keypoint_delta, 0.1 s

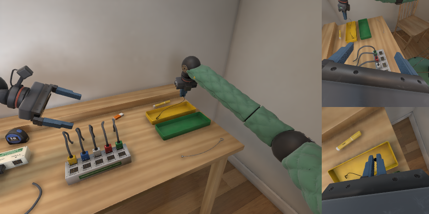R 126 434 838, -8 93 37, 98 0 22, 8. L -277 282 437, 85 47 25, 12 30 -95, 110. Camera 540, 0 53 85, 100 0 0

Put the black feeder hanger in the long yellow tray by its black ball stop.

R505538501508501502492501498 L500500500500500500500500500
